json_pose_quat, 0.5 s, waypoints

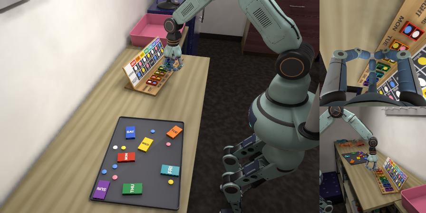R 484 -186 74, 0 1 -100, 96 -28 0, 12, tips 0 -15 132, 11 6 133, -12 6 132. Base. Camera 305 907 741, 17 -75 -64, -98 -22 0
{"arm": {"position": [0.484, -0.186, 0.074], "rotation": [0.005, -0.801, -0.599, -0.004], "gripper": 0.012, "thumb": [0.000, -0.015, 0.132], "index": [0.011, 0.006, 0.133], "middle": [-0.012, 0.006, 0.132]}, "base": [0.000, 0.000, 0.000]}

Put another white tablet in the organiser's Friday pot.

{"arm": {"position": [0.521, -0.297, 0.054], "rotation": [0.002, -0.801, -0.598, -0.003], "gripper": 0.000, "thumb": [0.000, -0.013, 0.131], "index": [0.010, 0.005, 0.132], "middle": [-0.010, 0.005, 0.131]}}
